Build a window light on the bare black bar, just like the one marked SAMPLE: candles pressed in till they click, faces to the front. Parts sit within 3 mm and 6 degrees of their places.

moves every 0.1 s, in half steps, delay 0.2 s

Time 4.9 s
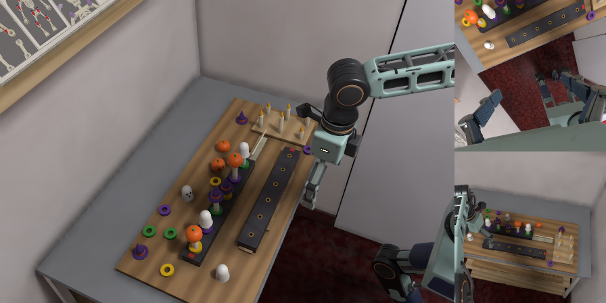C547 R553681391500600500553499585138e639596385

hold
B504502500
B515506500
B529511500
B541516500
B550520500
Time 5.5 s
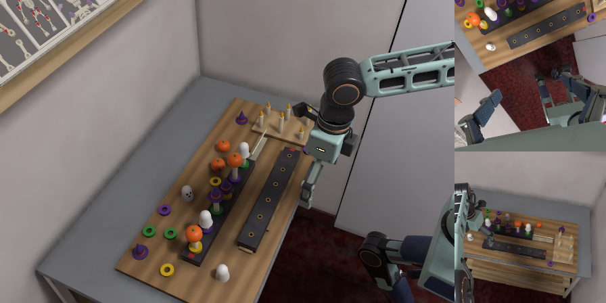C547 R547681392500600501553500585138e633596386

B554522499
B553522499
B548520500
B539516500
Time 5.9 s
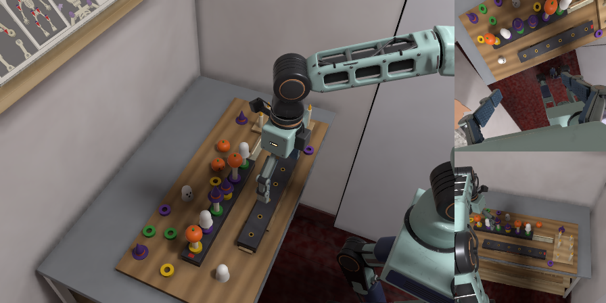C547 R525681396500600500553499585138e615596389

B527510500
B513505500
hold
hold
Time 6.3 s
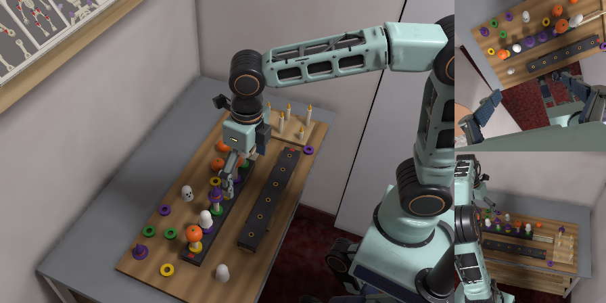C547 R508681399501600500553499585138e595596393

hold
hold
hold
R502504516500500500460
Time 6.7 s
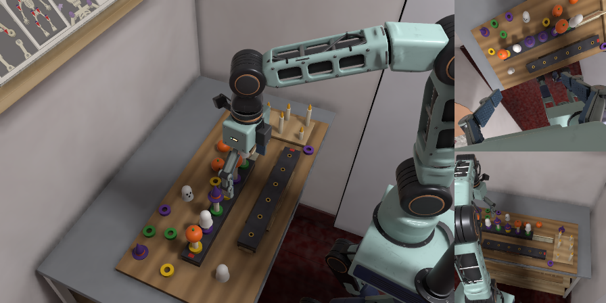C547 R509681399500600500553499585138e596596392

R505510536500498500460
R511518567500498500460
R514522590500498500460
R515526605500496500460
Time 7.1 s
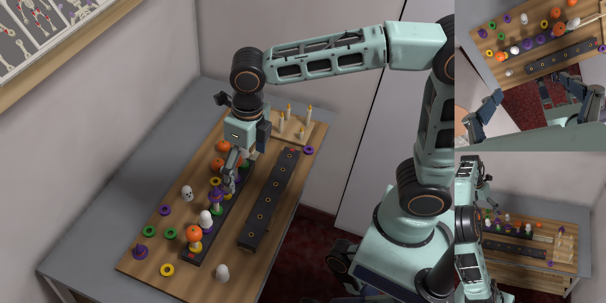C547 R510683406500600501552499585121e596596393

R516528609500496500460
R516528606500498500460
R516526606501498502460
R516526606503496500466
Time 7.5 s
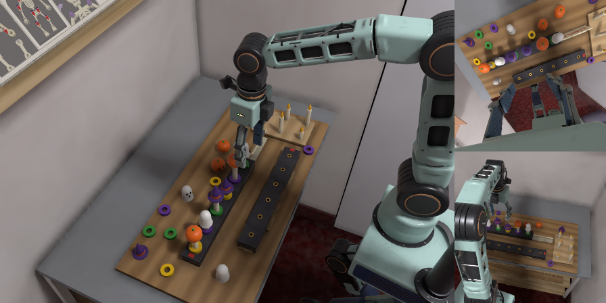C547 R514689429500600499550500586064e592596398

R517526608503496500500
R516528606
R517528608503498500500
R516528609503496500500
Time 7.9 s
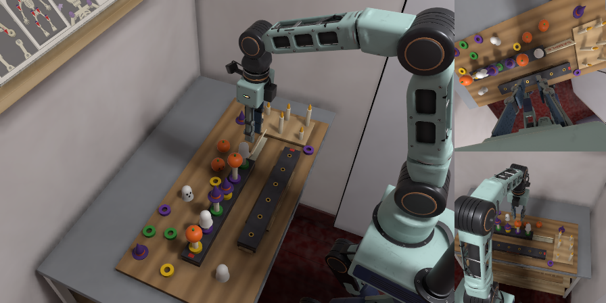C547 R517695452500600500548500588030e586599405

R516528609500496500500
R517528608500496500500
R516526606503496500500
R516526606
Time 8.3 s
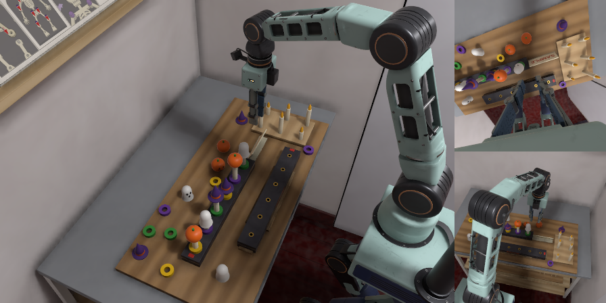C547 R521701476501600499545501589030e579604416

R517528608503498500500
R516528606501496502500
R515530602501496502500
R513548586
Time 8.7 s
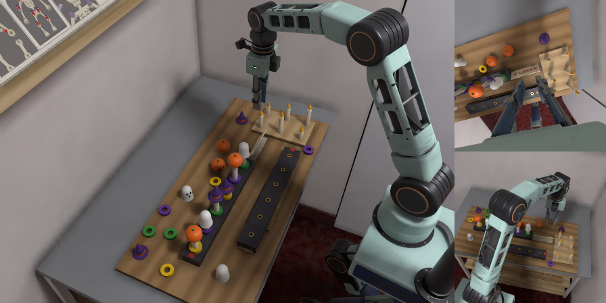C547 R525707499500600499543500590030e573612430

R509564561503498500500
R503562533
R499544511
R500522500
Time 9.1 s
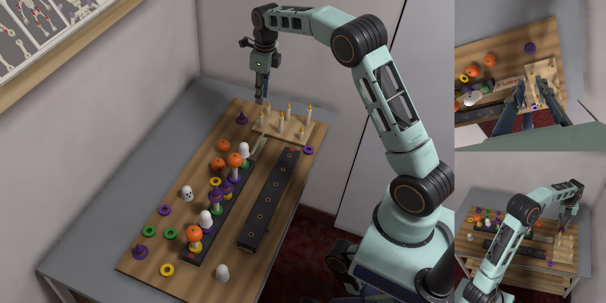C547 R527719513500600499542500591030e570622441

hold
hold
hold
hold
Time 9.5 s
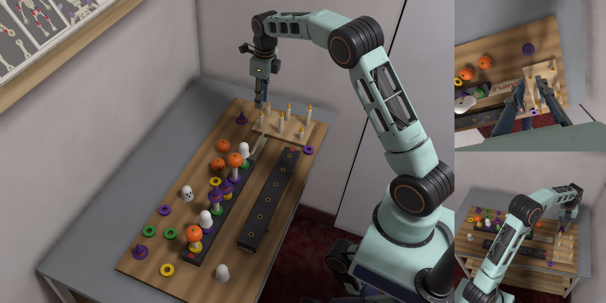C547 R527722513500600500542500591030e569622442

R500512500
R502524499
R502540499
R503546500
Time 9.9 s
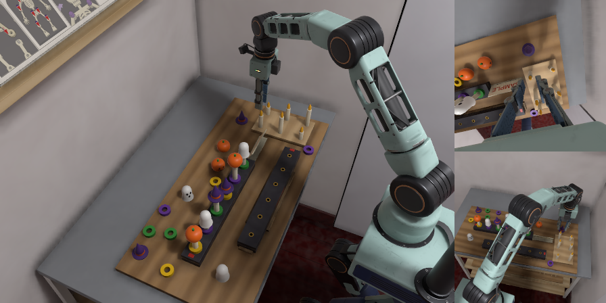C547 R527725513500600500542500591030e569623442

R502542499
R500528500
hold
R500504500
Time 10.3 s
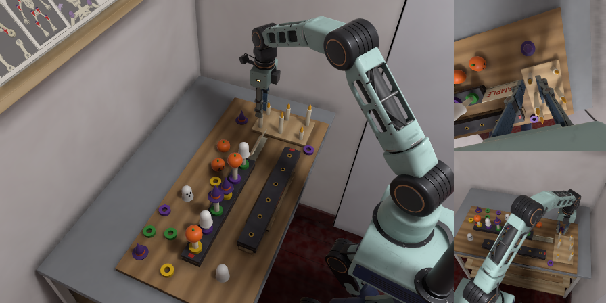C547 R527732513500600500542500591030e568625444

R500500500500500500470
hold
hold
hold
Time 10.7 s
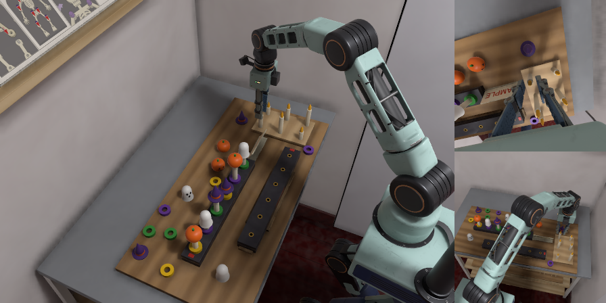C547 R527733513500600500542500591023e568626444

hold
hold
hold
hold
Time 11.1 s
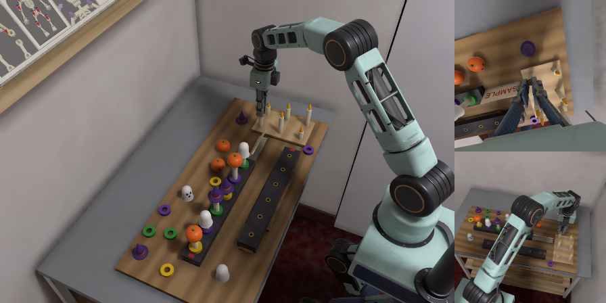C547 R527733513500600500542500591009e568626444

R500484500
R500462497
R497434487
R495416471
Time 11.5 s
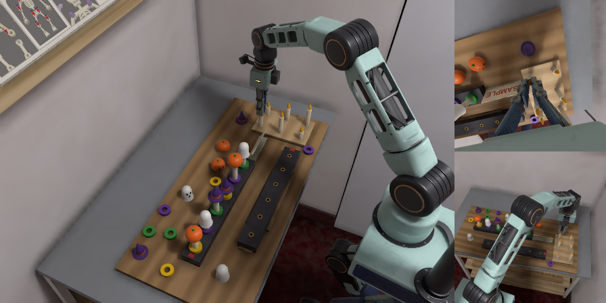C547 R527730513500600500542500591009e568624443

R493424442
R493446415
R491470399
R487484391
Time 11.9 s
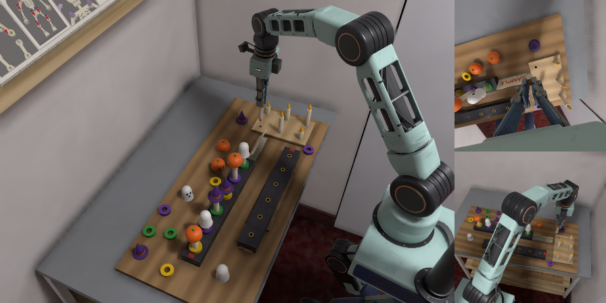C547 R526715504500600501542499591009e571617436

R487490391
R489492390497500500500
R490492392
R487492391
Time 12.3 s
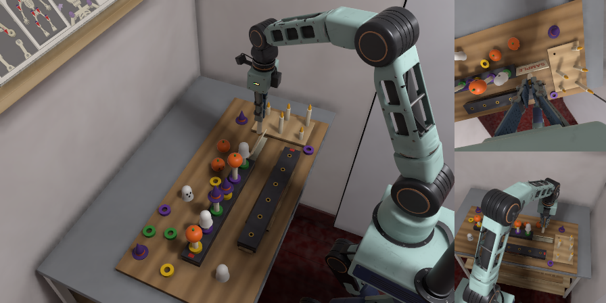C547 R523711477500600501542499591009e578605418

R489490390
R489490390
R488490389
R487492391
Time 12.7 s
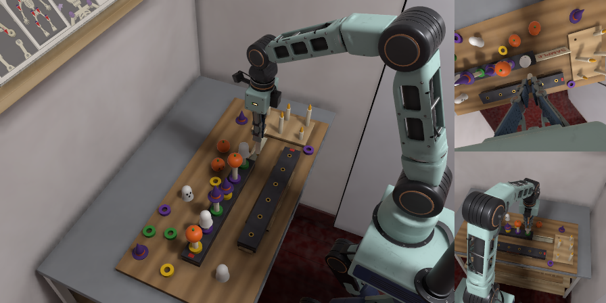C547 R521709457500600501542499591009e583601409

R488492393
R489490390
R489490390
R489492390
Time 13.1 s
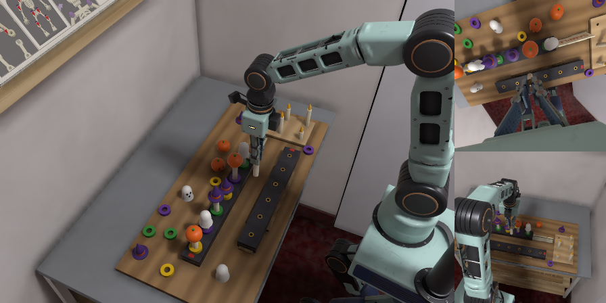C547 R519708433500600501542499591009e589597400

R488498393
R488508396
R491536419497500500500
R493562445
